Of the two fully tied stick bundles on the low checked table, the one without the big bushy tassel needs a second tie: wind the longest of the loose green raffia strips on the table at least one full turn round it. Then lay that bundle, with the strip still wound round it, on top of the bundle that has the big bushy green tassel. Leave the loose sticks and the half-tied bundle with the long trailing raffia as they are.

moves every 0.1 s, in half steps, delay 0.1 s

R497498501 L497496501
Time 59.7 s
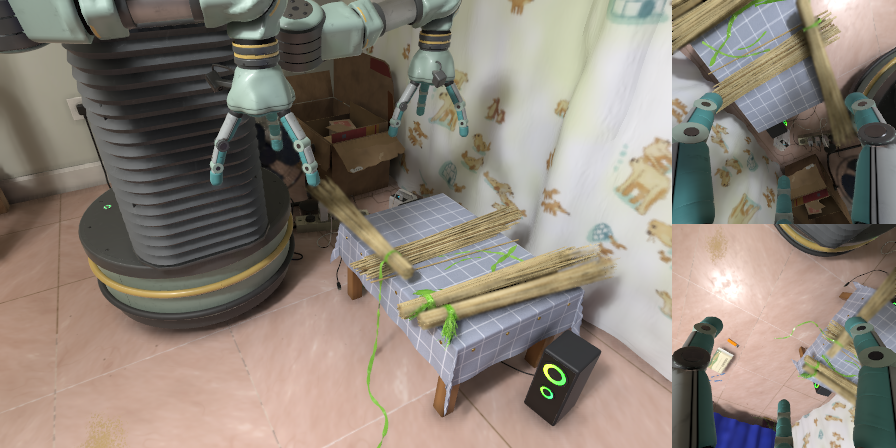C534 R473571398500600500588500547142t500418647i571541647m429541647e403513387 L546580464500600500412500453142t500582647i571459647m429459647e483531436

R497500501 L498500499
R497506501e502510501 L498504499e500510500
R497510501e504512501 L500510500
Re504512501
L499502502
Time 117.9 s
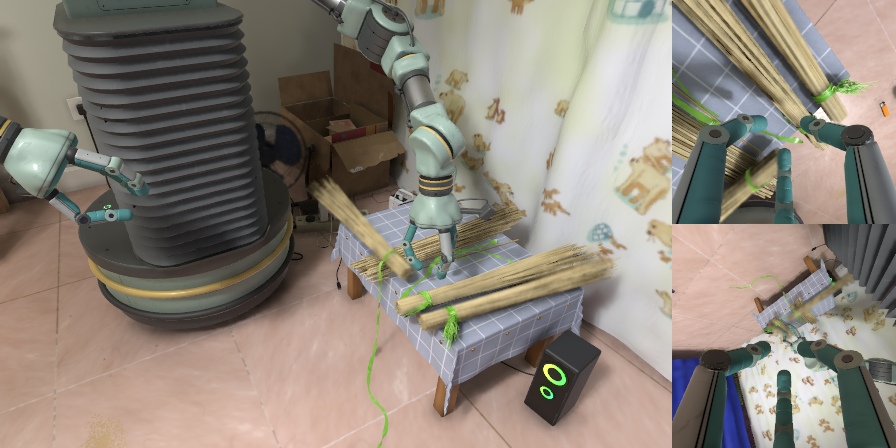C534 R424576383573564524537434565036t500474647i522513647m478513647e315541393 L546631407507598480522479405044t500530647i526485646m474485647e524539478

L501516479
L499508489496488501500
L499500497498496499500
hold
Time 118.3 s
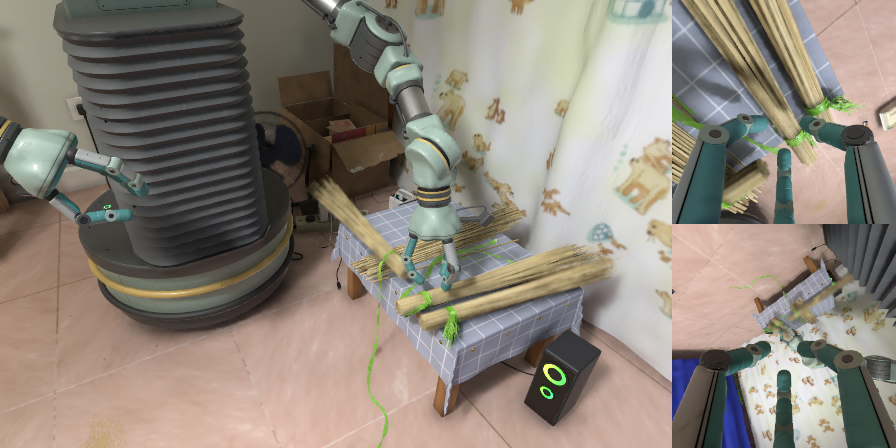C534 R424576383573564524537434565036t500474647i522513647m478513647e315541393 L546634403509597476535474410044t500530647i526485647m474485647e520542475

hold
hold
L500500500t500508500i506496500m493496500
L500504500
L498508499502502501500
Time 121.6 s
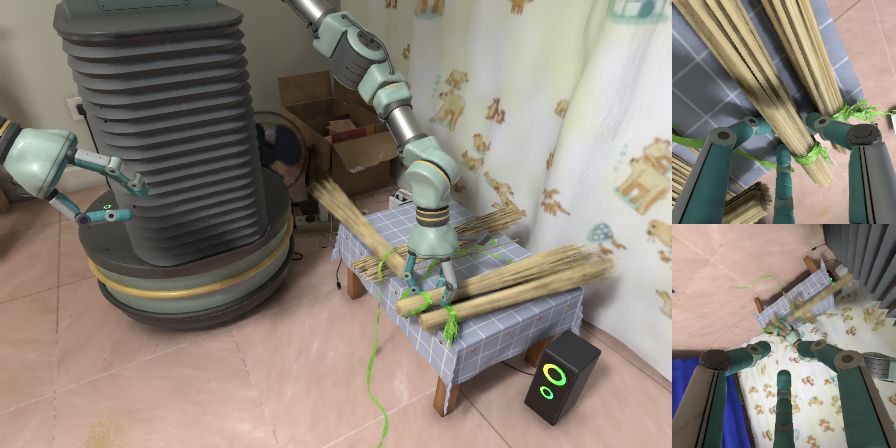C534 R424576383573564524537434565036t500474647i522513647m478513647e315541393 L546644403509597478535476409039t500537647i520488647m481488647e510548466

Li494504499
L497494503i494505499
Lt500499500i494505499
Li494505499
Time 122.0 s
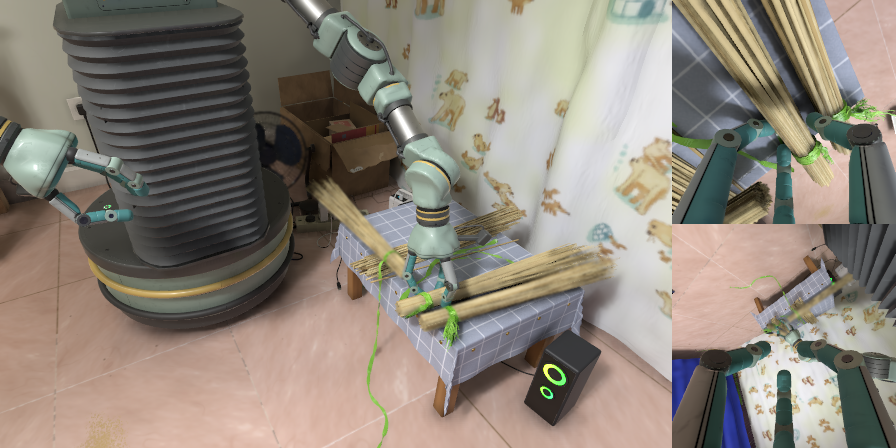C534 R424576383573564524537434565036t500474647i522513647m478513647e315541393 L546644403509597478535476409037t500537647i516489648m480488647e510548466

Li493506499
Li493506498
Li493506498
Li492507498
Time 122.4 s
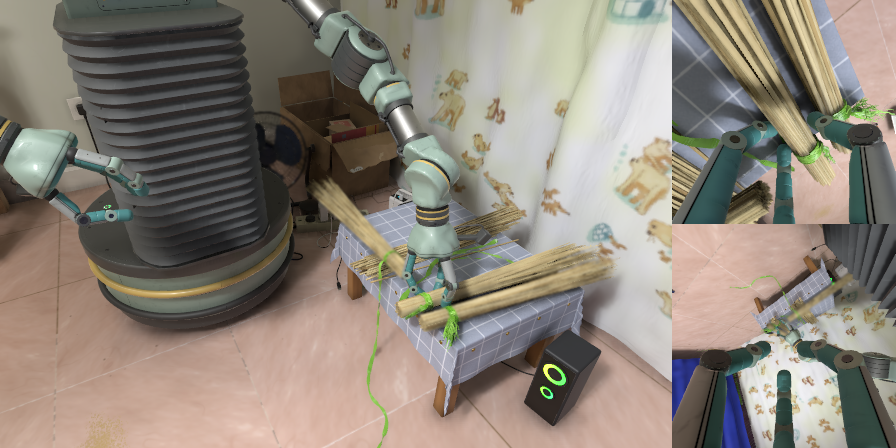C534 R424576383573564524537434565036t500474647i522513647m478513647e315541393 L546644403509597478535476409035t500539647i512491649m480488647e511548467

hold
Li492507498
Lt500497499i492507498
Lt500493498i491508494m506503498
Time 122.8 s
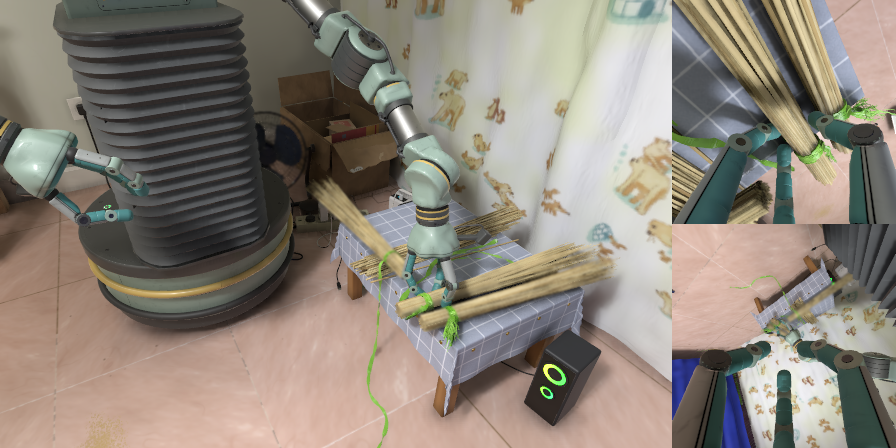C534 R424576383573564524537434565036t500474647i522513647m478513647e315541393 L546644403509597478535476409033t500540648i508493649m480488647e511548467

Lt500483495i481514485m517510491
Lt500474491i473519475m526515484
Lt500472490i474520474m524514483
Li477519477m520512486
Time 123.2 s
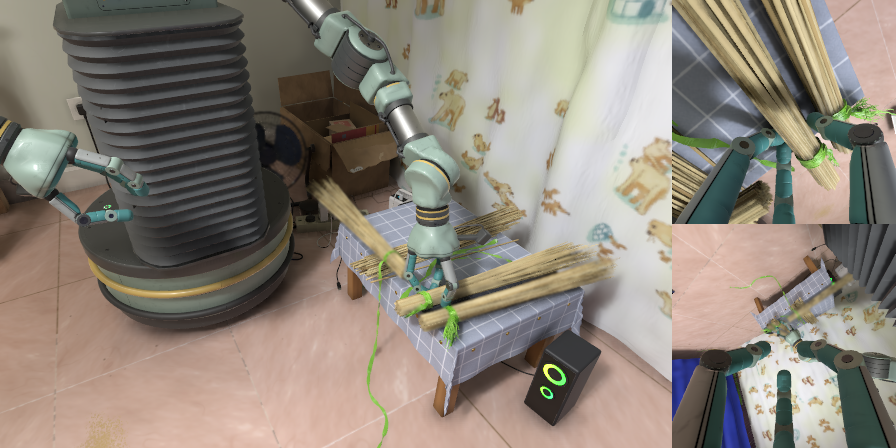C534 R424576383573564524537434565036t500474647i522513647m478513647e315541393 L546644403509597478534476409022t500537647i500494645m489493643e511548467

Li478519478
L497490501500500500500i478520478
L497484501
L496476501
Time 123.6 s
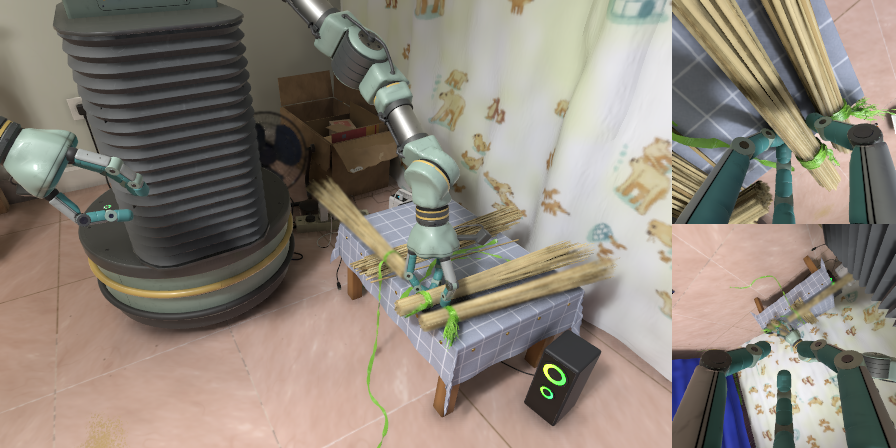C534 R424576383573564524537434565036t500474647i522513647m478513647e315541393 L546644403509597478534476409021t500536646i499494645m489493643e511548467

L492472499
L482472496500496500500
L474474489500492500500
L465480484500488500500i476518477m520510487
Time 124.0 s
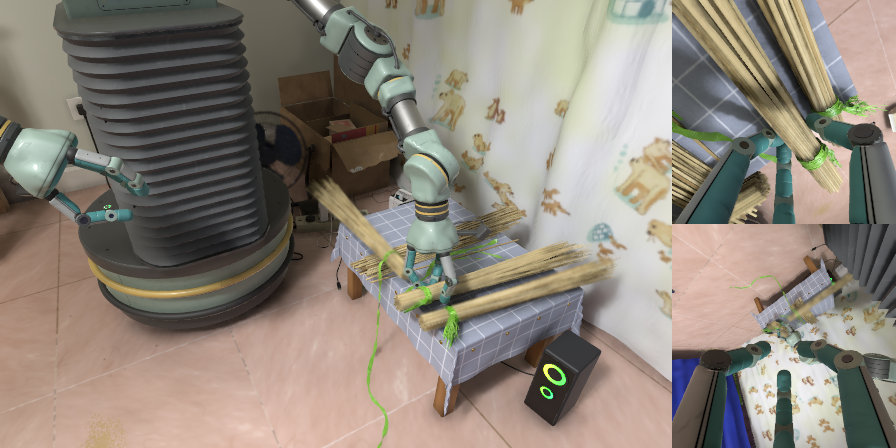C534 R424576383573564524537434565036t500474647i522513647m478513647e315541393 L545640403509597478535476409016t500532645i499496645m489495642e514546470

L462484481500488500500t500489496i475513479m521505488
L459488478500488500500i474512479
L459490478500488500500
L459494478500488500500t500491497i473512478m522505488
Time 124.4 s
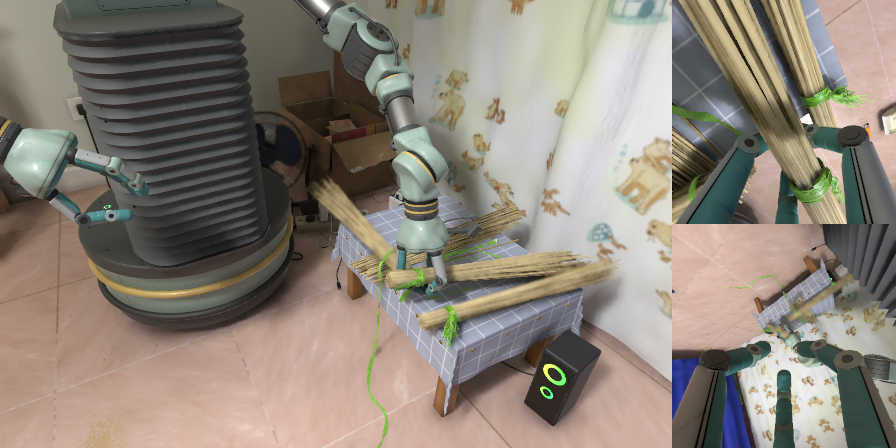C534 R424576383573564524537434565036t500474647i522513647m478513647e315541393 L539638400510597479541477412005t500518641i500503644m490502641e515545470

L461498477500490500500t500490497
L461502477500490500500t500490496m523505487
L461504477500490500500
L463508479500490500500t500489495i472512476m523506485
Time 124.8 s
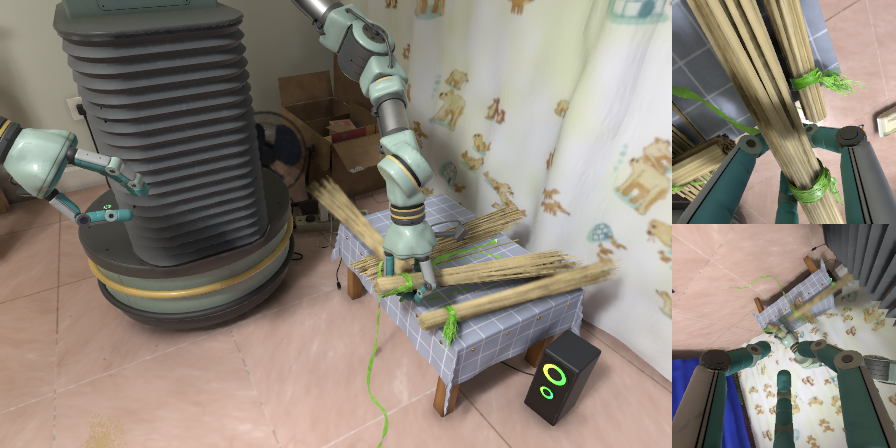C534 R424576383573564524537434565036t500474647i522513647m478513647e315541393 L533638396511597480546477414005t500517642i500504645m491502642e513545467

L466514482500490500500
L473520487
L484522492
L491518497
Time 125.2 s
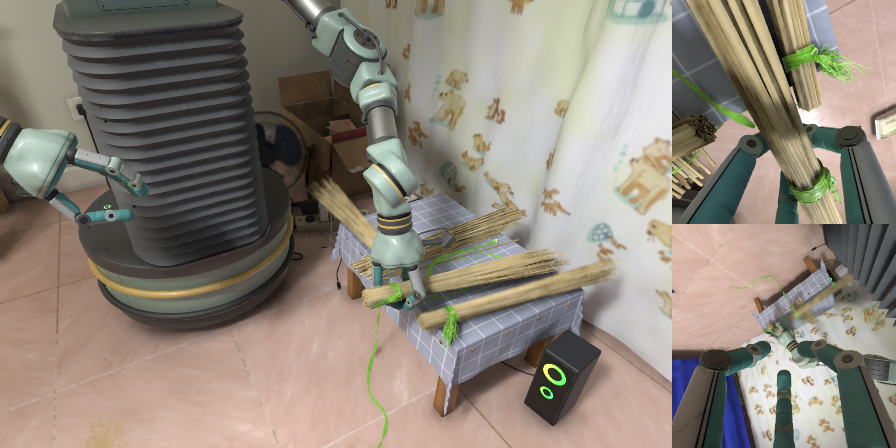C534 R424576383573564524537434565036t500474647i522513647m478513647e315541393 L528641393512597480550477417005t500517641i500504645m491502642e508547464

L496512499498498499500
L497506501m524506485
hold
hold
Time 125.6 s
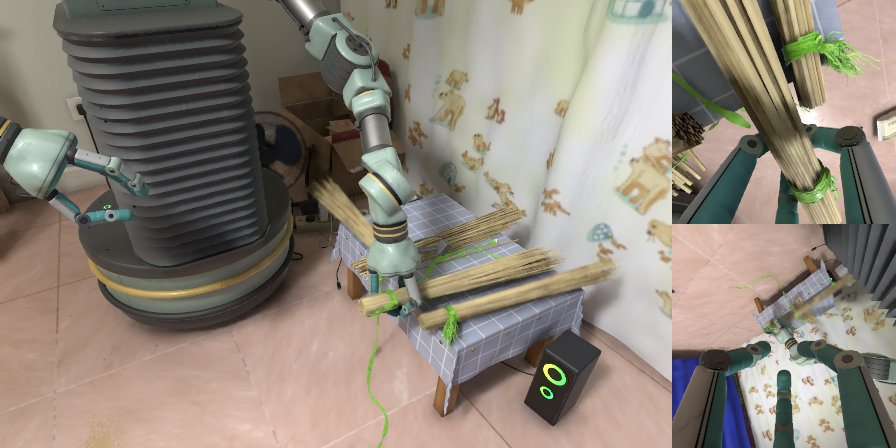C534 R424576383573564524537433565036t500474647i522513647m478513647e315541393 L527644392513597480551476417005t500517641i500504645m491502642e505548462

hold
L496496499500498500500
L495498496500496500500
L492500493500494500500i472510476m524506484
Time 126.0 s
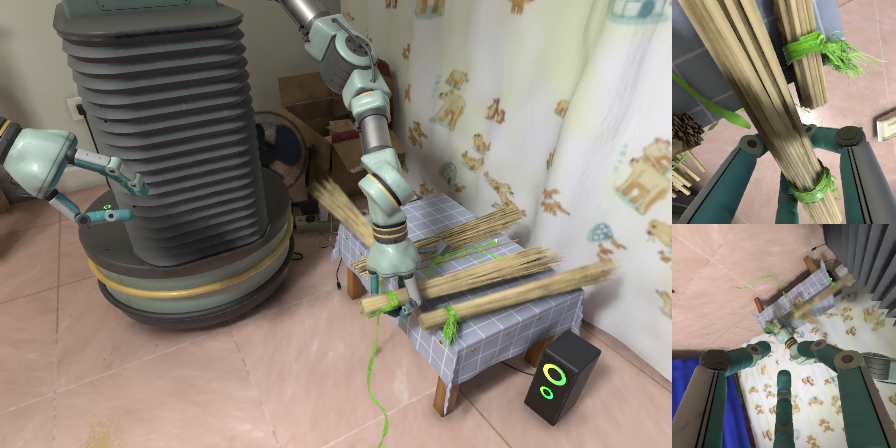C534 R424576383573564524537433565036t500474647i522513647m478513647e315541393 L527644392513597480551476418005t500517641i500504645m491502642e505549462

L488500492500490500500
L488500492500490500500
L486500491500488500500
L487500494500490500500
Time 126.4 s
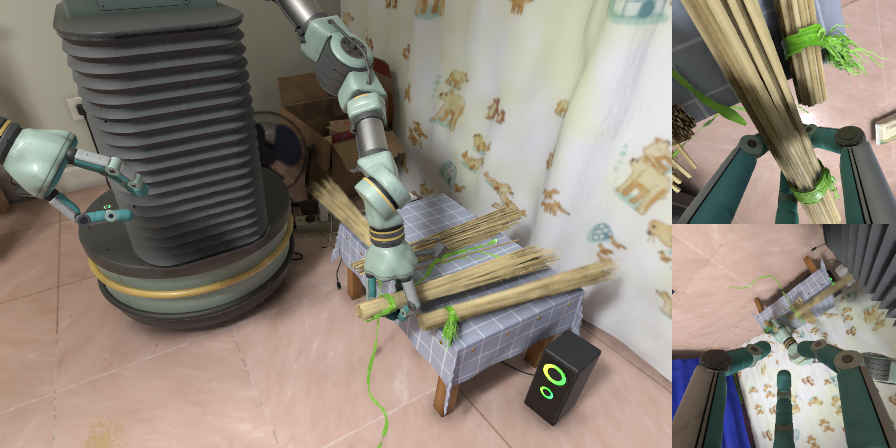C534 R424576383573564524537433565036t500474647i522513647m478513647e315541393 L525645390514597481555476420004t500517641i500504645m491502642e502549459

L491500495
hold
L498498499499496502500
L497496501
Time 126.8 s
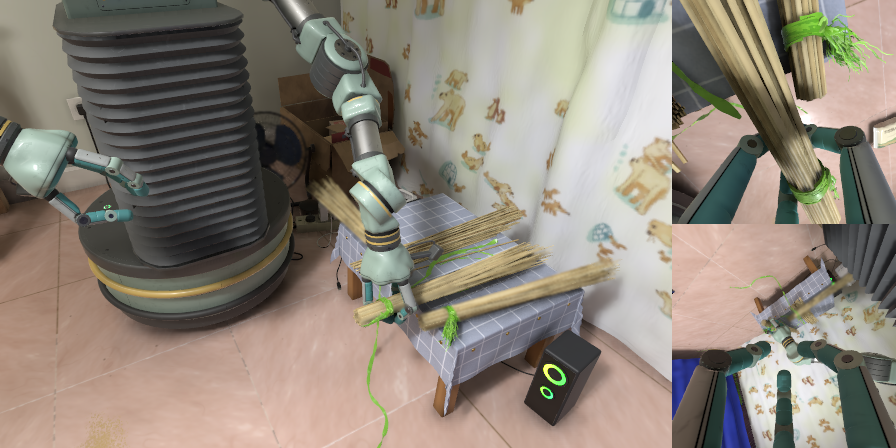C534 R424576383573564524537433565036t500474647i522513647m478513647e315541393 L524645389514597481558476422004t500517641i500504645m491502642e500549457

hold
hold
Li471509476
hold
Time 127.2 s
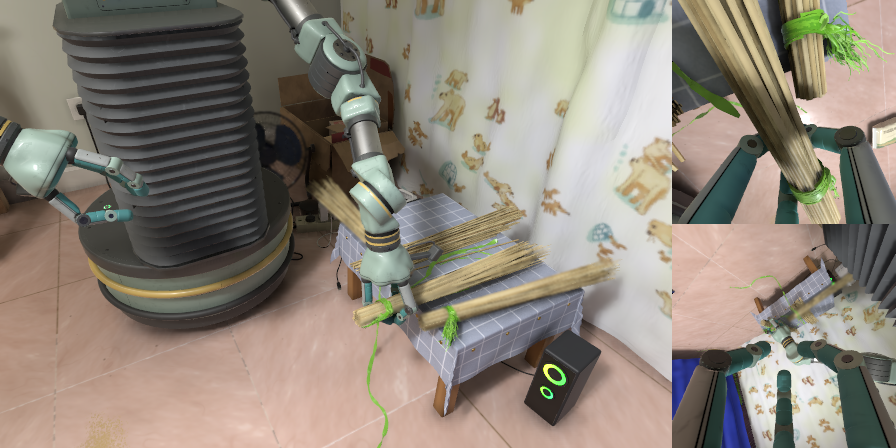C534 R424576383573564524537433565036t500474647i522513647m478513647e315541393 L524645389514597481558477422004t500516641i500504645m491502642e499549457

Lt500490496m525506484
L501496503
hold
Lm525507483
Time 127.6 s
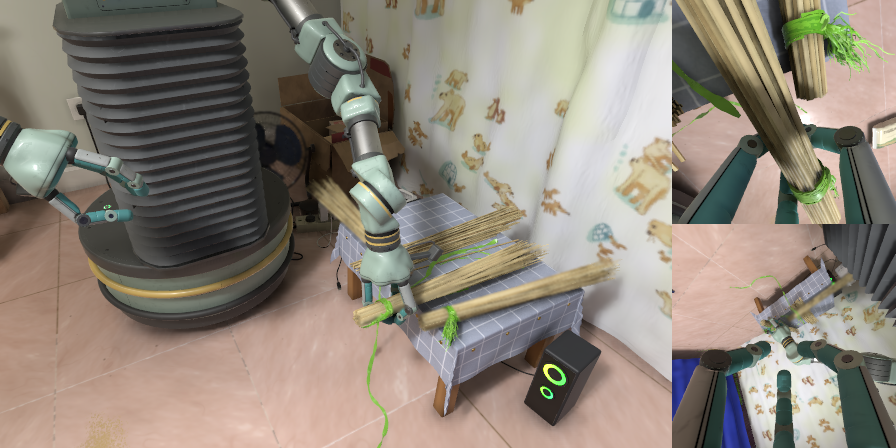C534 R424576383573564524537433565036t500474647i522513647m478513647e315541393 L524645389514597481559477422004t500516642i500504645m491502642e499549457

hold
Lt500490495
hold
hold
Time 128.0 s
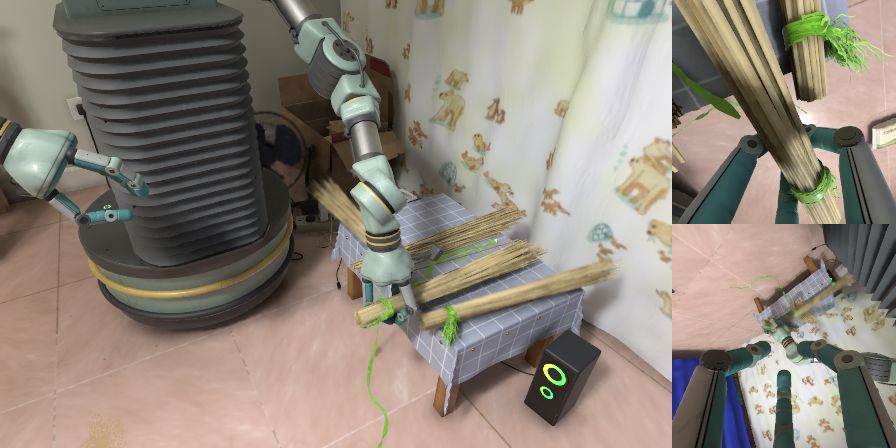C534 R424576383573564524537433565036t500474647i522513647m478513647e315541393 L524646389514597481559477422004t500516642i500504645m491502642e499549457

L499496502498502499500t500495498i484505490m514504493
L497498501499504497500t500500501i499500500m501500500
L499500502499506497500t500502500i501499500m499499500
L497502501497508497500t500502499i502499499m498499499
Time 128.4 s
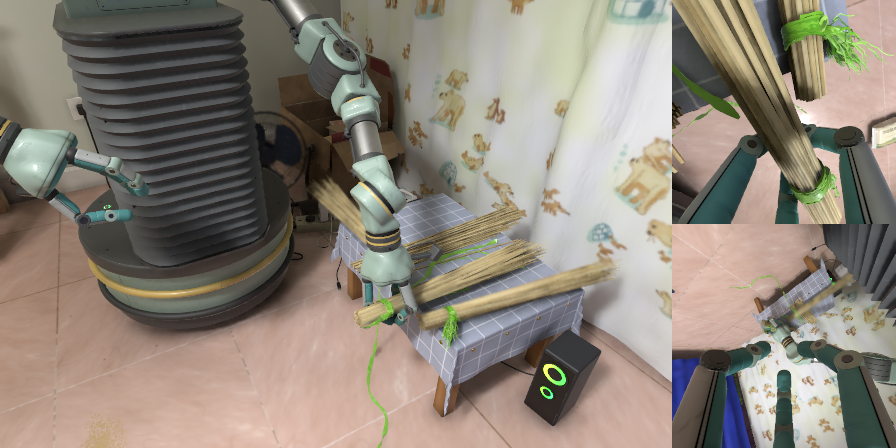C534 R424576383573564524537433565036t500474647i522513647m478513647e315541393 L524646389514597481558476422004t500517642i501503646m490502643e499550457

L497502501496508499500t500503499i502499498m498499499
L497502501496510499500t500510501i510493499m492493501
L500500500496510499500t500524503i528482499m484486503
L500500500497510497500t500530503i536477498m483484503
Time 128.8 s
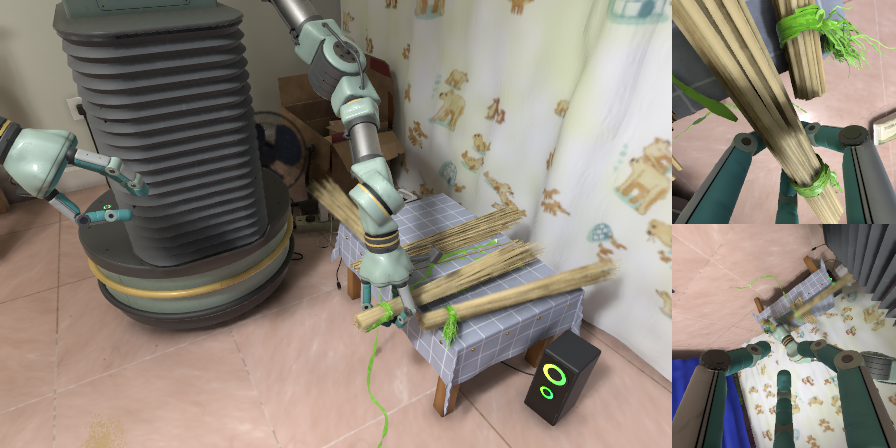C534 R424576383573564524537433565036t500474647i522513647m478513647e315541393 L524647389514597479554474420011t500522642i504500645m487500643e499550458

Lt500527502i534478497m486488503
L497500501498506499500t500508502i512491501m492492502
L497498501498504499500t500494501i499500503m496496501
Lt500487501i493504503m499498500
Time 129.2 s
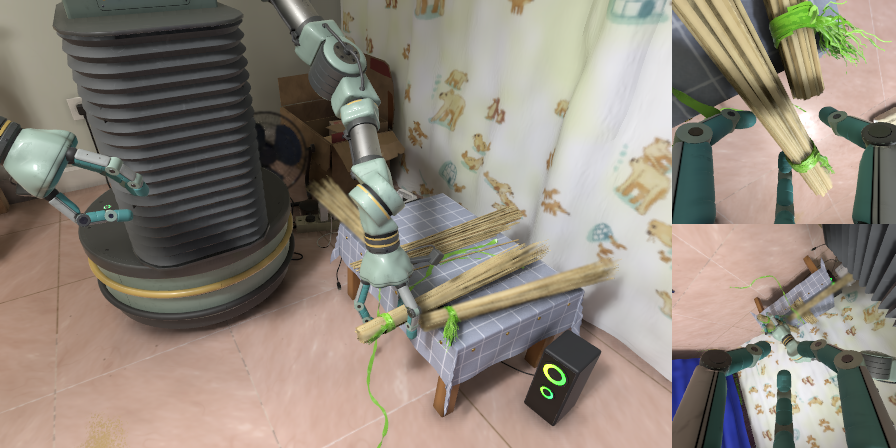C534 R424576383573564524537433565036t500474647i522513647m478513647e315541393 L524647388515596477550473418072t500553646i539477643m470484646e499551458

Lt500489500
Lt500492500i497502500
hold
L499496502
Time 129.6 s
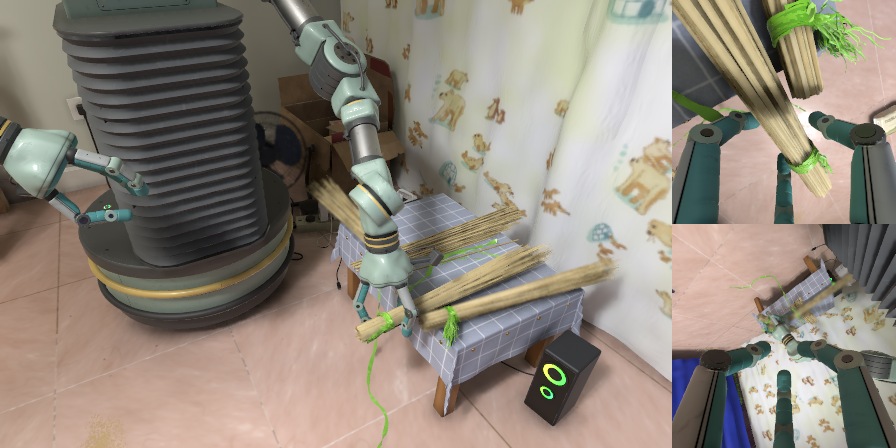C534 R424576383573564524537433565036t500474647i522513647m478513647e315541393 L524647388514596476549472417059t500539647i533481646m469482646e500551459

hold
hold
hold
hold
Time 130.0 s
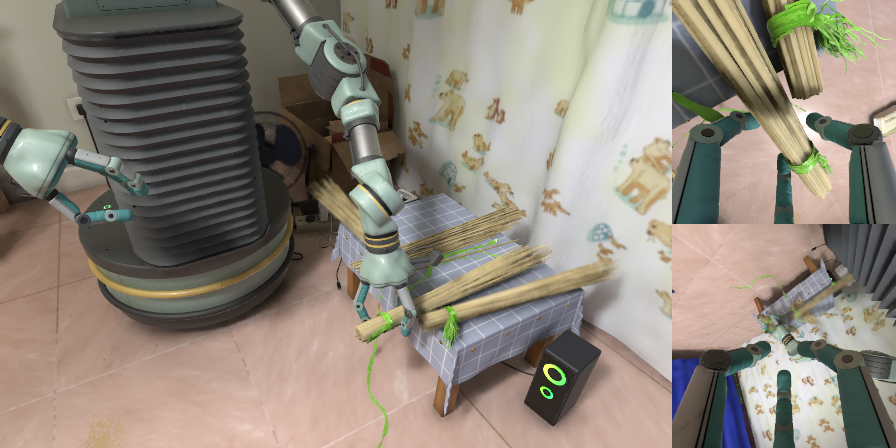C534 R424576383573564524537433565036t500474647i522513647m478513647e315541393 L524647388514596476549472417057t500537647i532481646m469482646e499551459

hold
hold
hold
hold
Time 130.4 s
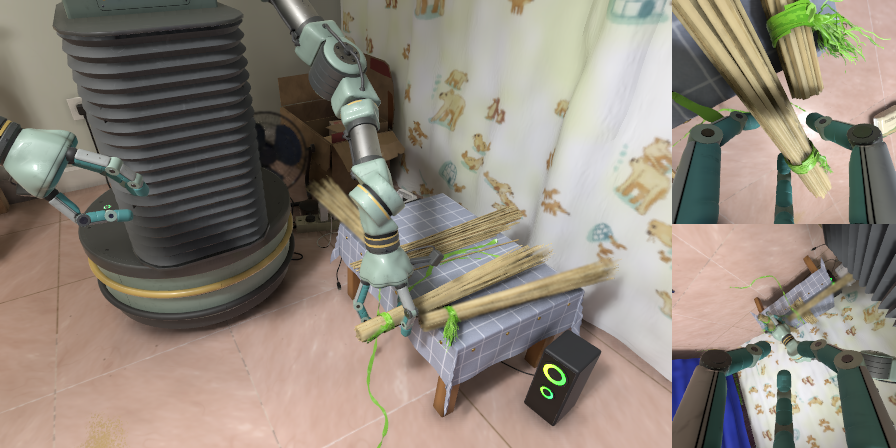C534 R424576383573564524537433565036t500474647i522513647m478513647e315541393 L524647388514596476549472417057t500537647i532481646m469482646e499551459

hold
L498488506
L496476507
L494462511
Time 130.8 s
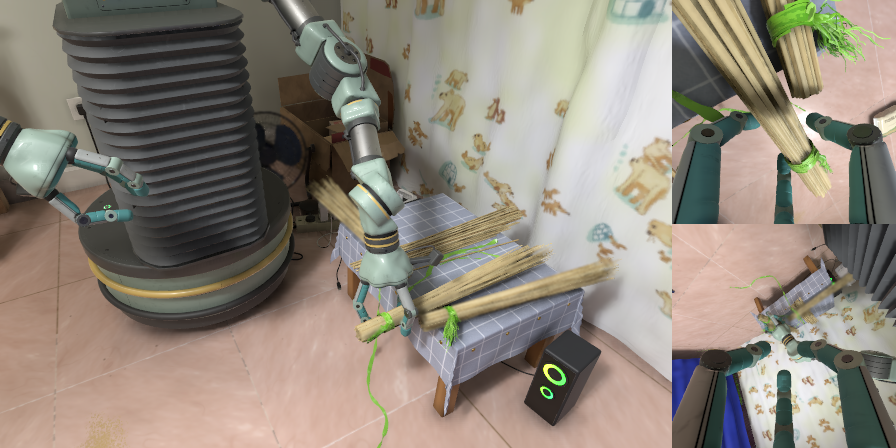C534 R424576383573564524537433565036t500474647i522513647m478513647e315541393 L524647388514596476549472417057t500537647i532481646m469482646e500551459

L494450513
L492444516
L493444515
L494458511
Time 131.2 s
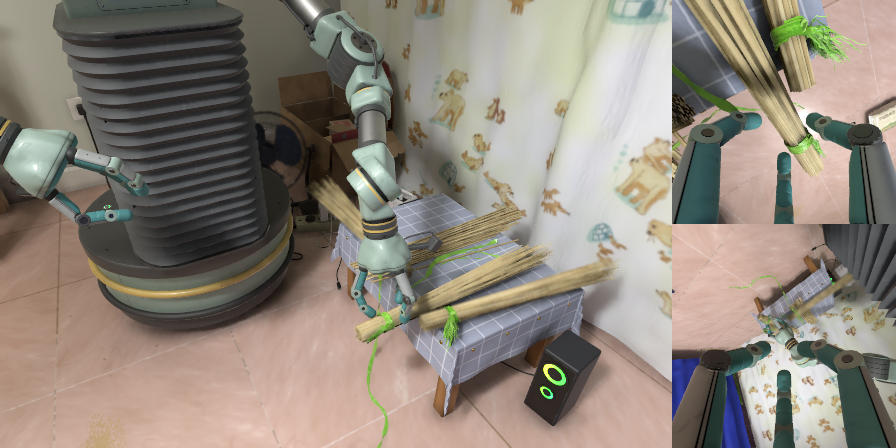C534 R424576383573564524537433565036t500474647i522513647m478513647e315541393 L523640390515596476549472418057t500537647i532481646m469482646e508548464

hold
hold
hold
hold
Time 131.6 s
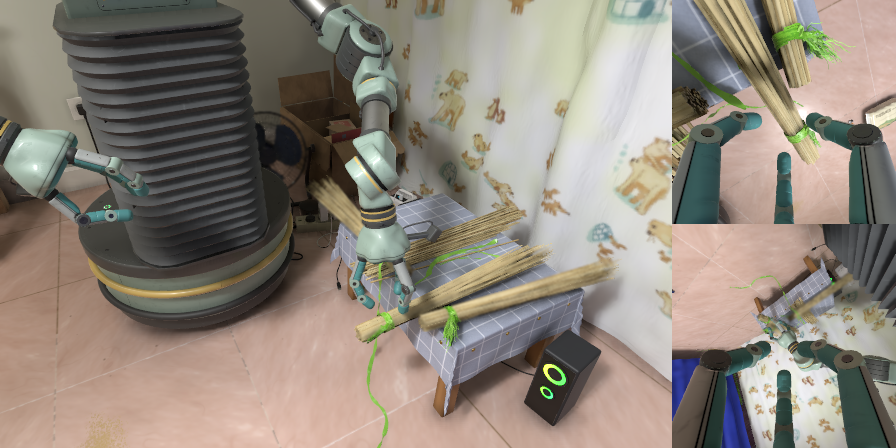C534 R424576383573564524537433565036t500474647i522513647m478513647e315541393 L522636391514596476549472417057t500537647i532481646m469482646e512545467

hold
hold
hold
L500498500
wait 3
